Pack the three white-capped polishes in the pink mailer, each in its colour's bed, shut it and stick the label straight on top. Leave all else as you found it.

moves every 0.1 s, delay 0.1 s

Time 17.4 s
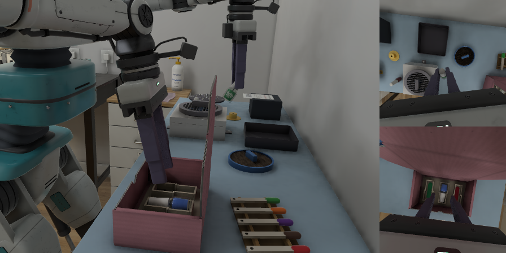C518 R491564385523597498490500401049e435494323 L535542475505600501514500401020e493483539

R501444513503490496500
R502444517504488496500
R504445521504487496500
R508447524504487495500
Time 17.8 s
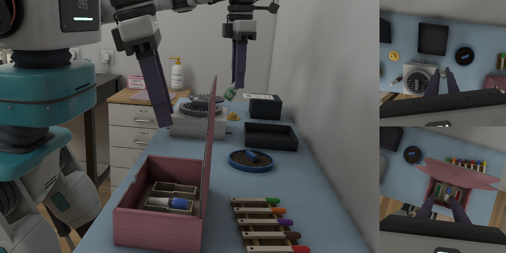C518 R491539391528596508506506400049e432486323 L534542475506600501514500401020e493483539

R513450528505486493500e511481509
R518454532505485493500e515481511
R528465535504485492500e523485515
R538480537504485492500
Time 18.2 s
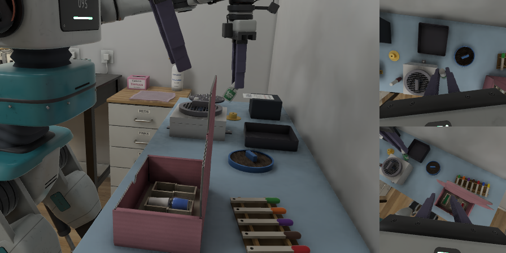C518 R498518404534592521528511405049e437478327 L534542475506600501514500401020e493483539

R545498533504486491500
R548515528504486490500
R548527522504486489500
R546534517504487489500
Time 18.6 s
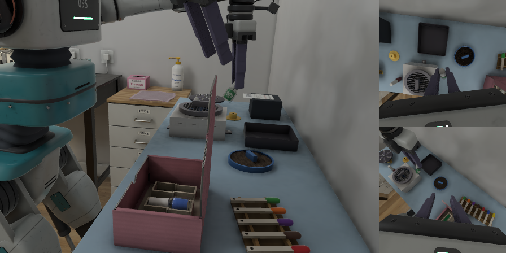C518 R517519418540585534550510414049e449478334 L534542475506600501514500401020e493483539

R544538513504488489500
R542541510503489490500e512526505
R540542508502490490500e512525507
R538542507502491491500e513527509
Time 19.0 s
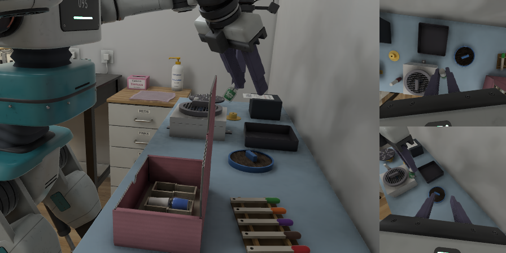C518 R536535424544577546566506425049e456490337 L535542475506600501514500401020e493483539

R532537505502493492500e511524509
R525529503501496494500
R516520501500498496500
R510511500500499498500
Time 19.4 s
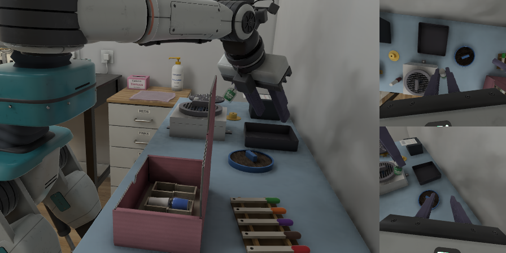C518 R549549427547572552574500432049e461499341 L535543475506600501514500401020e493483539

R504506499
hold
hold
hold
hold
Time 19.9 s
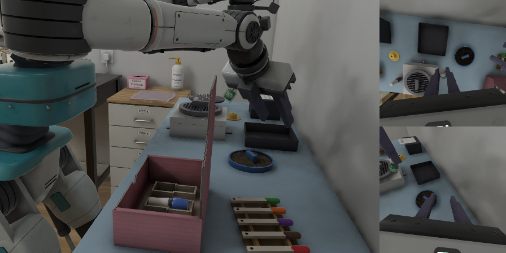C518 R551551427548571552574500433049e462501342 L535542475506600501514500401020e493483539

B500500501
B499500502
B499500503
R500500500 B499500505
B498500506
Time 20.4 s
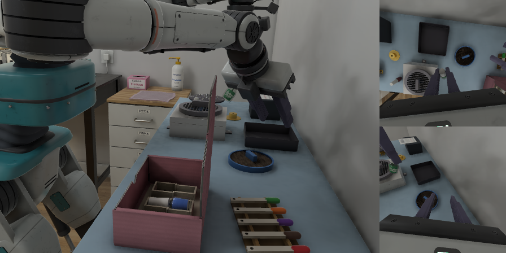C518 R550551427547571552574500433049e462501342 L534542476506600501514500401020e492483539

B498500507
B498500507
B498500508
B497500510
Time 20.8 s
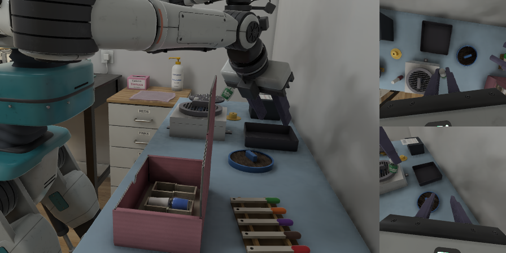C518 R550551431546571553576500435049e464501344 L533542479506600501516500401020e489483541

B497500511
B497500511
B496500512
B496500513
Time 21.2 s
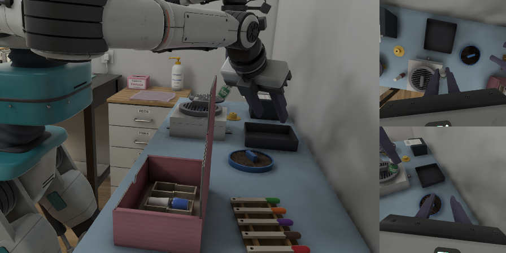C518 R550551436544571555578500437049e467501347 L531542484505600501520500402020e484483545

B496500514
B496500515
B496500515
B496500515
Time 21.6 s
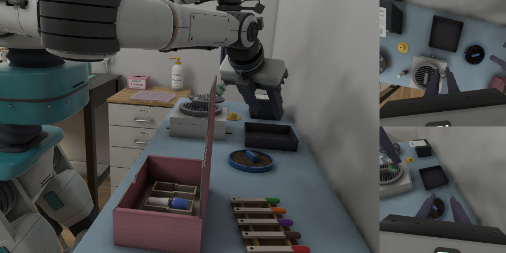C518 R549551442542571556580500440049e469501349 L528542489505600501524500403020e480483548

B495500516
B495500517
B495500517
B495500517
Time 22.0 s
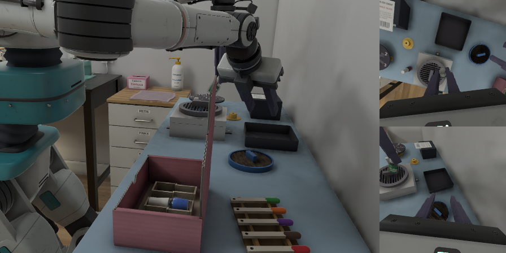C518 R547551450539571558583500445049e472501353 L524542495505600502529500404020e473483552

B495500517
B495500518
B495500518
B495500518
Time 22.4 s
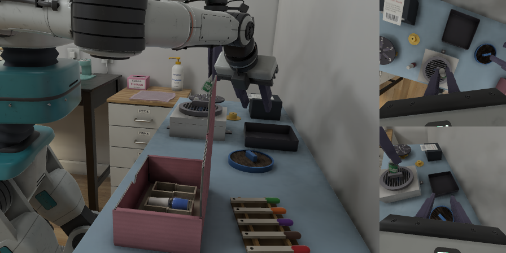C518 R545551458536571560586500449049e476501357 L520542502505600502534500406020e466483556

B495499517
B495499517
B495500517
B495500517
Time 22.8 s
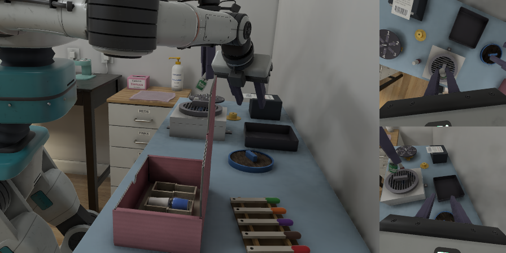C518 R543551466533571562589500454049e479501361 L515542508505600502539500408020e458483560

B495500517
B495500517
B495500516
B496500515
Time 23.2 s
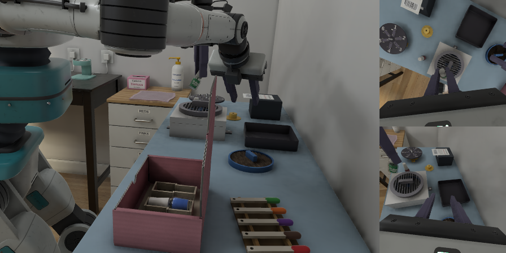C518 R540551473529571564591500458049e481501366 L510542515505600503543500410020e450483563

B496500514
B496500514
B496500513
B497500512
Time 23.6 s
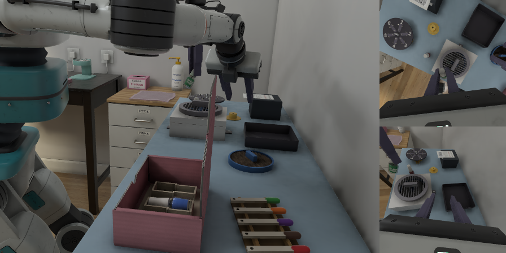C518 R537551480527571565593500463049e483501370 L505542520505600503547500412020e444483565

B497500511
B497500511
B497500510
B497500509
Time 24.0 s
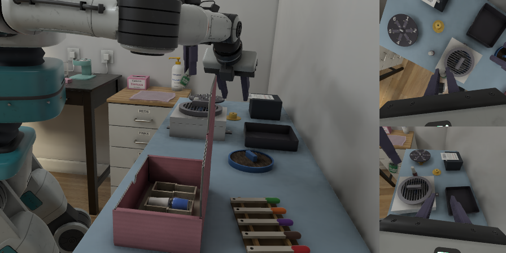C518 R535551485524571566594500466049e485501373 L501542524505600503551500414020e438483567

B498500508
B498500506
B498500505
B499500504
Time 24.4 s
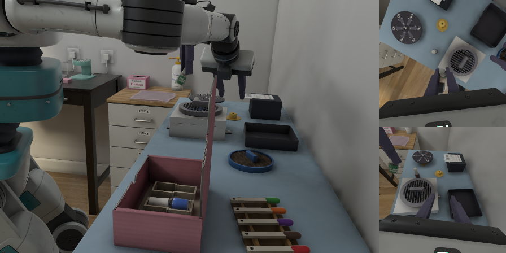C518 R533551488523571567595500468049e486501375 L499542526505600503553500415020e435483568

B499500504
hold
hold
B498500506
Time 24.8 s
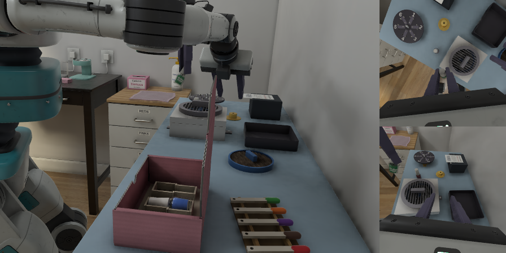C518 R532551490522571567595500469049e486501376 L497542527505600503554500416020e433483568

B494500522
R499500501 L499500501 B489500539
R498499502 L498499502499500500500 B486499550
R499499502 B485499551
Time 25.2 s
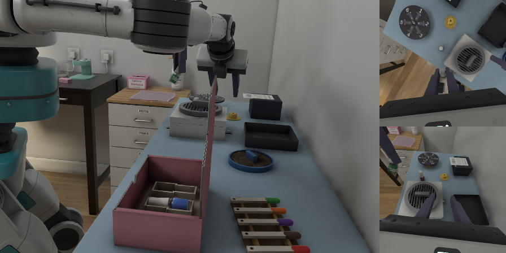C518 R527551498517571568597500475049e489501382 L490543533504600504559501419020e423483570

B488499541
R501500499 B493500524
hold
R502501498 L502501499
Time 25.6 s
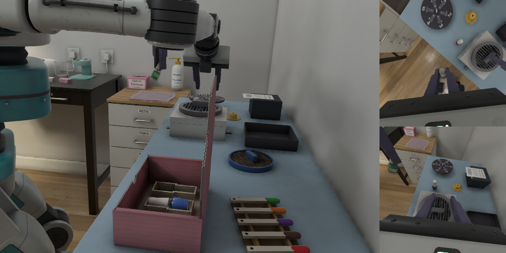C518 R515551514509571570599499487049e492501394 L474542544504600503568499427020e404483573

hold
hold
hold
hold
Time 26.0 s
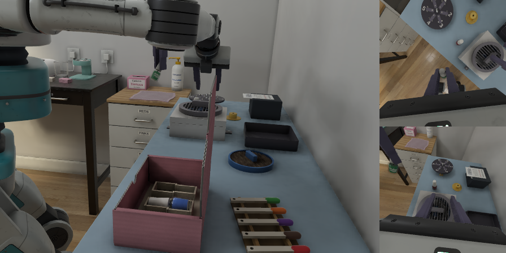C518 R516551514509571570599500487049e492501393 L475543544504600503568500427020e404483572

hold
R495501508
R489501517
R482500526
R478500531
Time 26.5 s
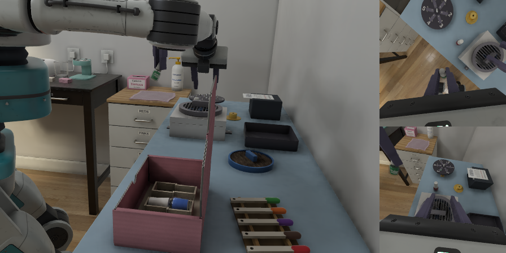C518 R514551517509571570599500487049e492501396 L475543544504600503568500427020e404483572

R483512529
R492524523501499500500
R497524515
R500516508
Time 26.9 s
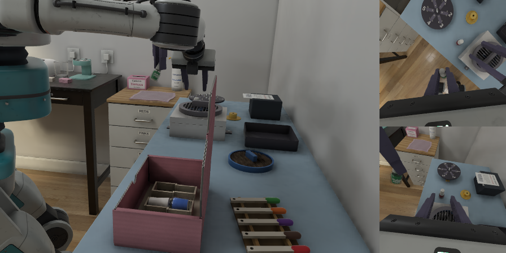C518 R507557529509571570599500488049e493504407 L475543544504600503568500427020e404483572

R500508503
hold
hold
R501505505
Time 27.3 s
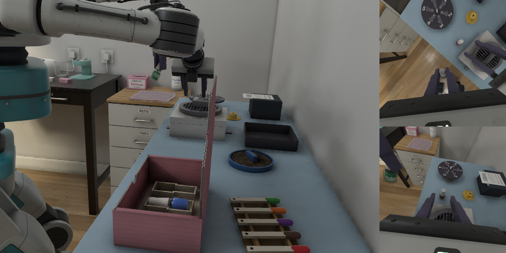C518 R507561531508571570599500488049e492506410 L475542544504600503568500427020e404483572

R502510510
R502515514
R503518517
R503518518
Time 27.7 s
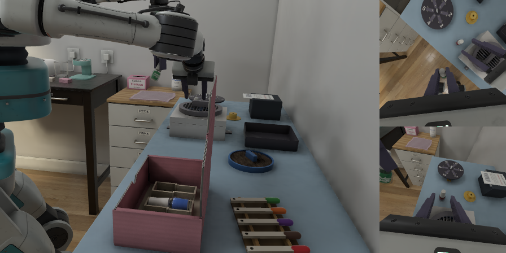C518 R507566536508571570599500488049e491510416 L475543544504600503568500427020e404483572

R503517516
R503513513
R501510510
R501505505
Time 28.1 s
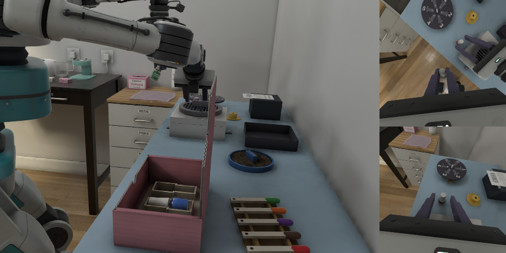C518 R508572542508571570599500488049e489513422 L475543544504600503568500427020e404483572

hold
R500500500
R500500500500500500466
hold
hold
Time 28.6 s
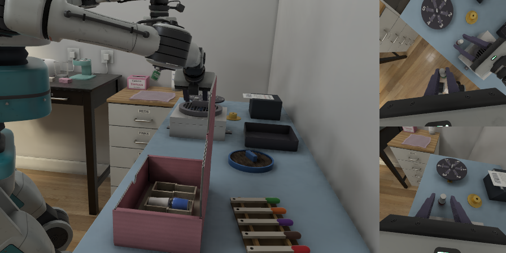C518 R509574544508571570599500488049e489514423 L475543544504600503568500427020e404483572

hold
hold
hold
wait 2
R500490500
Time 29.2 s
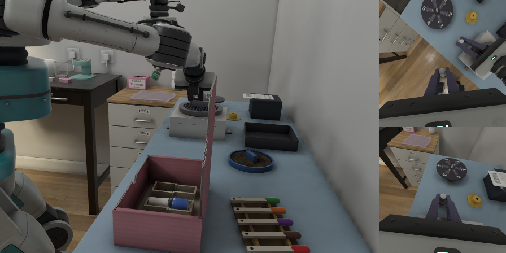C518 R509574544508571570599500488020e489514423 L475543544504600503568500427019e404483572

R500478500
R500466500e504479497
R499460498499501501500
R498456489497504503500
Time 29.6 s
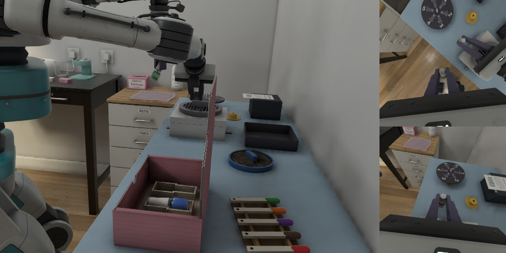C518 R509565544509571570599500488020e490509423 L475542544504600503568500427019e404483572

R497457477494508504500
R496459466491511506500
R494464459490513507500
R493469454489515507500
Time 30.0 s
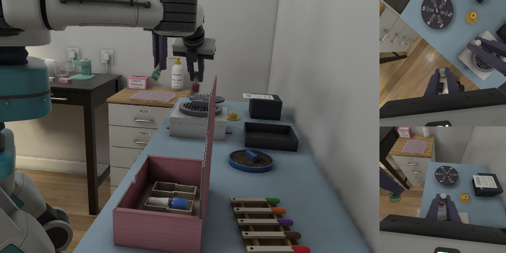C518 R508547534512577563597504477020e492495417 L475543544504600503568500427019e404483572

R492473451488516506500
R492477448488516506500
R492481446488517506500
R492486444489517505500e494477476
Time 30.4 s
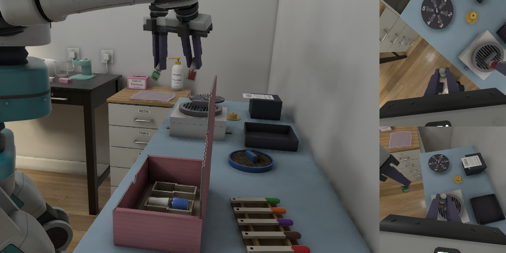C518 R504534513518587546589507454020e491483407 L475543544504600503568500427019e404483572

R491490443490517504500
R491495445491515503500
R492499450492512502500
R494501462494509502500
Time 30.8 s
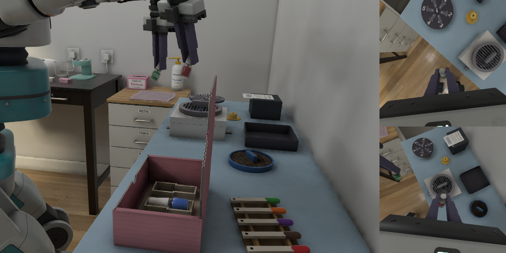C518 R501529489522593529574503433020e489475395 L475542544504600503568500427019e404483572

R496502474496506502500
R498502487
hold
R500500500
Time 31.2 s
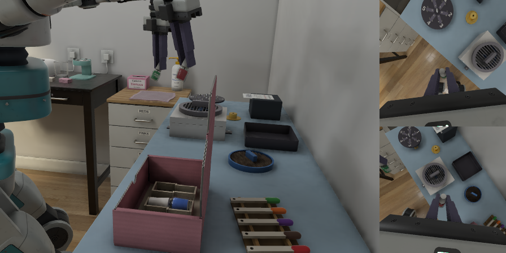C518 R499529477523595521568500426020e488475388 L475542544504600503568500427019e404483572

hold
B500500499
B500500494
B501500486
B501500475
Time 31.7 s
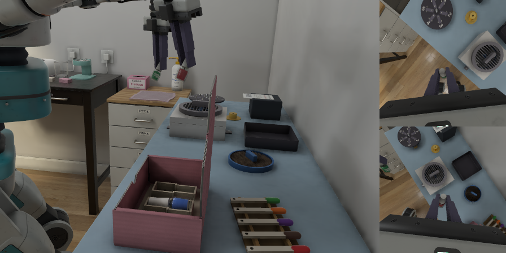C518 R499529476523595521567500426020e487475387 L476543544504600503568500426019e405483572

R500500499 L501500499 B501500464
B501500455
R500500499 B501500447
B502500439
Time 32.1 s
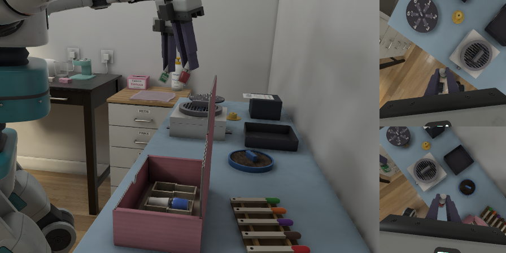C518 R502529463525595518559500419020e480475376 L485543533504600503560500420019e418483569

R500500499 L500500499 B502500433
B502500428
B502500425
L500499500 B502500423
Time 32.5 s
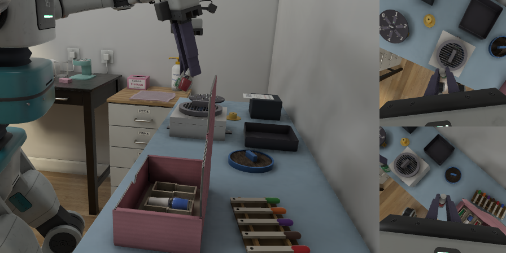C518 R502530438528595513542500409020e464475357 L500543509504600502542500409019e441483558

B502500422
R500500500499501500500 B502499422
B502499425
B502500429
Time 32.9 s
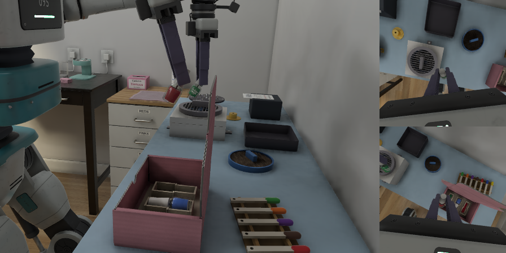C518 R496530409530595506518500402020e440475339 L511543479505600501520500402019e466483540

B502500434
B502500440
B502500448
B501500457
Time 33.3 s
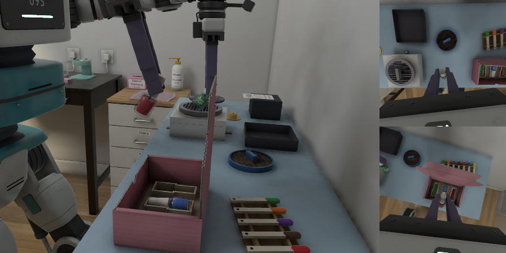C518 R486530385531595499498500400020e416475329 L514543451505600500499500400019e483483520

L500500501 B501500466
R500499501 B501500476
R500500501500499500500 L500500501 B500500486
R501500501 L501500502
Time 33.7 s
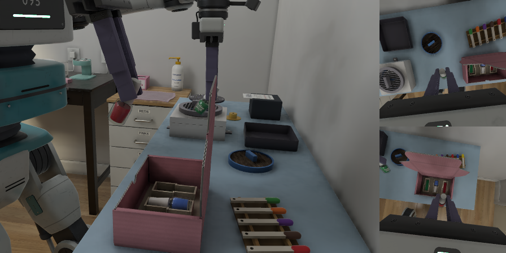C518 R478529374530595496487500401020e403475326 L514542436505600500488500401019e490483508

hold
hold
R500500500
hold
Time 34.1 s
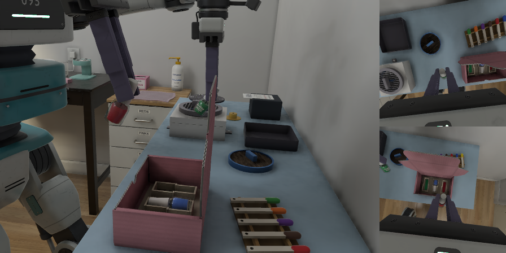C518 R478530373530595496487500401020e402475326 L514543435505600499487500401019e490483508

hold
hold
L497495493
L493489485
L489483476
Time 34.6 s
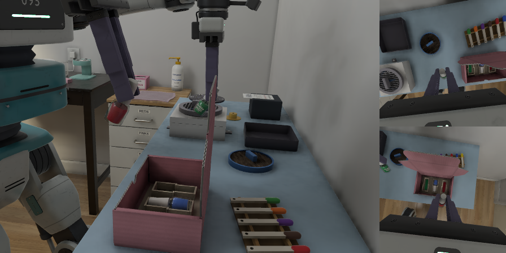C518 R478529373530595496487500401020e402475326 L513541433505600499487500401019e490482505

L486482468
L483489461
L481500458
L482515460
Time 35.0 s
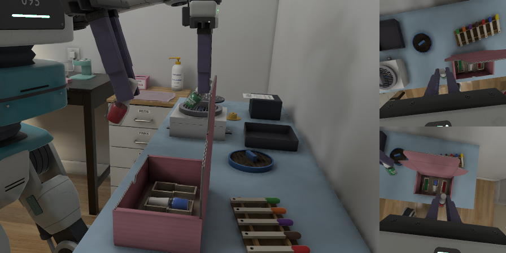C518 R477529373530595496487500401020e402475326 L508535421505600500487500401019e489479494

L484526464
L487531469
L489530475
L492523482
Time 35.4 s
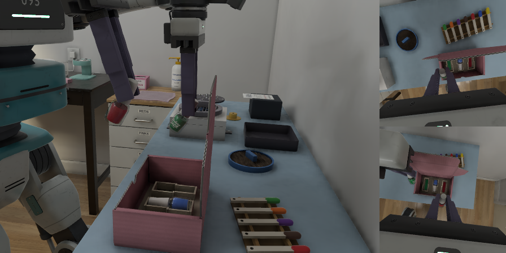C518 R478529373530595496487500401020e402475326 L501545404505600500487500401019e486483479

L495514488
L497507494
hold
hold
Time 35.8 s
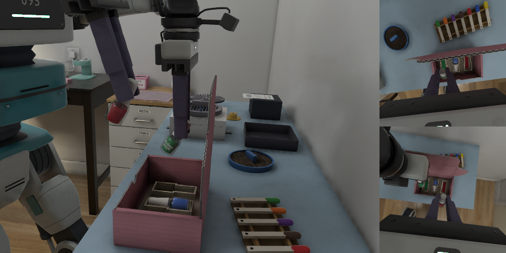C518 R478529373530595496487500401020e402475326 L498552399505600499487500401019e485487474

hold
L500510499
L500521499
L500528499
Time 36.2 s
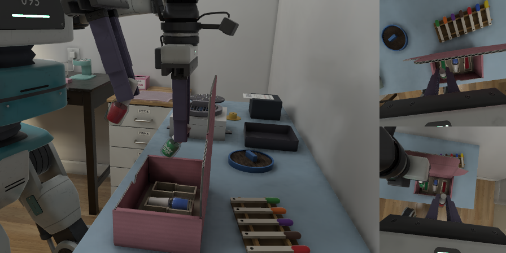C518 R477529373530595496487500401020e402475326 L498556398505600499487500401019e485488473

L501530498
L500531499
L500529500
L500523500
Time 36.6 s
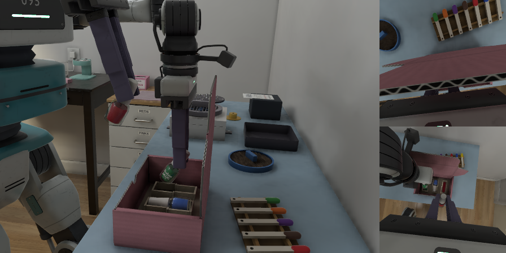C518 R478530373530595496487500401020e402475326 L498569398505600499487500401019e485495473

L499516500
L499513500
L499515500
L498520501
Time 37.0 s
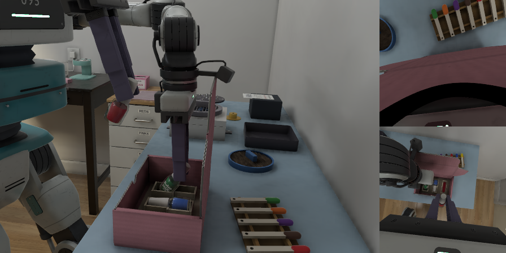C518 R477529373531595496487500401020e402475326 L499574398506600499488499401020e485498472

L496521501501500501512
L499509500
hold
hold
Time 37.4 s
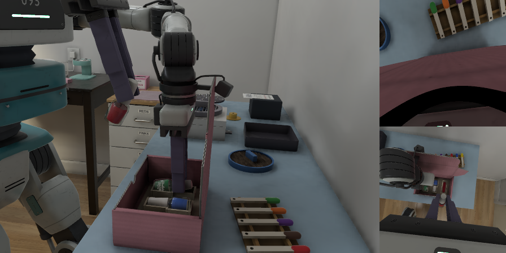C518 R477529373530595496487500401020e402475326 L498580398505600500488500401020e485501472

hold
hold
hold
hold
L500490500
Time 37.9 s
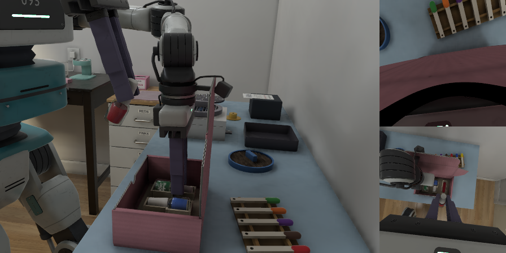C518 R477529373530595496487500401020e402475326 L498580398505600500488500401032e485502472

R501501500 L500479500500500500503
R505507498 L500467500500499500503
R511515496 L499460502500496500503
R519525494 L493458508499485499503
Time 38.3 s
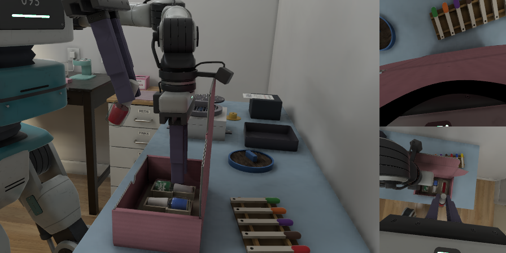C518 R478531373530595496487500401020e403475326 L498572398505600499488500401032e485497472

R524532492 L486459513498474499500e504473516
R526534491 L485463517498469500500e503473516
R525532492500499499500 L487467517498467500500e502477517
R520526494 L490469518498466500500e502482517
